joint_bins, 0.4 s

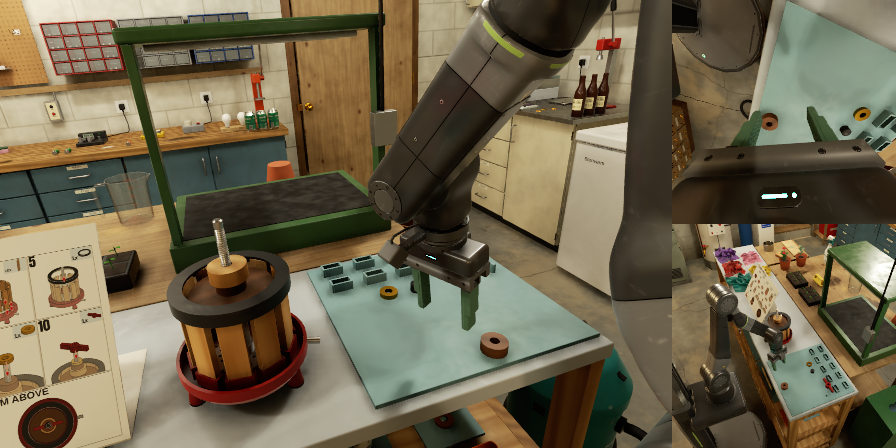R joints -16 23 116 -12 40 -89, 411 5 110, 6 -12 -99, 91 42 1, 65. Torso joints 514. Base. Camera -14 273 471, 88 -24 -41, -29 -96 -7

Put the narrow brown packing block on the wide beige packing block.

184 149 120 164 118 56 150 128 128 128 128
